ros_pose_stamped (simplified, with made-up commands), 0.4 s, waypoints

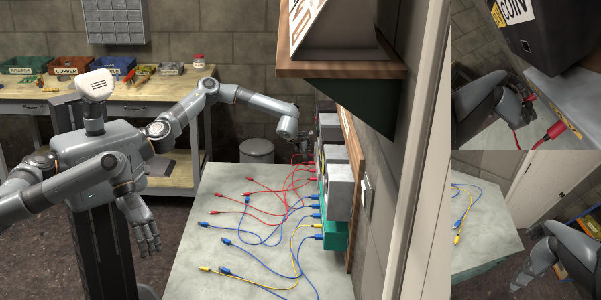R 502 -50 201, 0 0 -100, 100 0 0, 96, tips 17 -13 122, 29 106 123, 6 107 125, -18 107 121. L 237 815 76, 17 20 -96, 61 -79 -6, 0, tips 25 -34 107, 25 -56 109, 6 -44 66, -13 -40 58. Base. Camera 1516 -448 1002, -74 50 -45, 57 82 -3
right_pose: {position: {x: 0.5019, y: -0.0501, z: 0.2008}, orientation: {x: 0.707, y: 0.707, z: 0.000, w: 0.000}}
right_gripper: {position: 0.0960}
right_thumb: {thumb_x: 0.0168, thumb_y: -0.0127, thumb_z: 0.1219}
right_index: {index_x: 0.0291, index_y: 0.1060, index_z: 0.1235}
right_middle: {middle_x: 0.0056, middle_y: 0.1070, middle_z: 0.1246}
right_ring: {ring_x: -0.0180, ring_y: 0.1068, ring_z: 0.1211}
left_pose: {position: {x: 0.2373, y: 0.8149, z: 0.0763}, orientation: {x: -0.940, y: -0.314, z: -0.115, w: 0.069}}
left_gripper: {position: 0.0000}
left_thumb: {thumb_x: 0.0253, thumb_y: -0.0339, thumb_z: 0.1067}
left_index: {index_x: 0.0248, index_y: -0.0565, index_z: 0.1094}
left_middle: {middle_x: 0.0056, middle_y: -0.0440, middle_z: 0.0661}
left_ring: {ring_x: -0.0133, ring_y: -0.0403, ring_z: 0.0584}
base: {forward: 0.0000, left: 0.0000, turn_left: 0.000}

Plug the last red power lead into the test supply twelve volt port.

right_pose: {position: {x: 0.5027, y: -0.0495, z: 0.2004}, orientation: {x: 0.707, y: 0.707, z: 0.000, w: 0.000}}
left_pose: {position: {x: 0.2452, y: 0.8234, z: 0.0759}, orientation: {x: -0.937, y: -0.316, z: -0.127, w: 0.074}}
left_thumb: {thumb_x: 0.0282, thumb_y: -0.0509, thumb_z: 0.0982}
left_index: {index_x: 0.0238, index_y: -0.0392, index_z: 0.0974}
left_middle: {middle_x: 0.0056, middle_y: -0.0440, middle_z: 0.0660}
left_ring: {ring_x: -0.0132, ring_y: -0.0404, ring_z: 0.0589}
